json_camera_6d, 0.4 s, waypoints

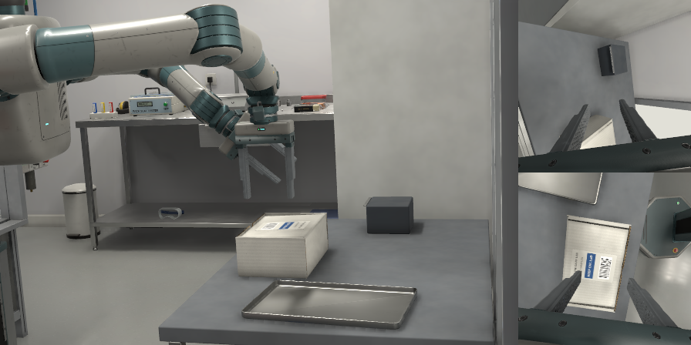R 22 47 1823, 7 98 17, -96 2 28, 93. L 63 -9 2032, 77 63 -11, 57 -76 -31, 60. Base. Camera 1366, -6 -98 -17
{"right": {"position": [0.022, 0.047, 1.823], "rotation": [-0.275, 0.179, -0.945, -0.959, 0.017, 0.283], "gripper": 0.093}, "left": {"position": [0.063, -0.009, 2.032], "rotation": [0.274, -0.178, 0.945, 0.574, -0.758, -0.309], "gripper": 0.060}, "base": [0.000, 0.000, 0.000]}

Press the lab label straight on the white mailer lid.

{"right": {"position": [0.028, -0.019, 1.818], "rotation": [-0.276, 0.178, -0.945, -0.959, 0.017, 0.283], "gripper": 0.128}, "left": {"position": [0.063, -0.009, 2.032], "rotation": [0.274, -0.178, 0.945, 0.575, -0.757, -0.309], "gripper": 0.060}, "base": [0.000, 0.000, 0.000]}
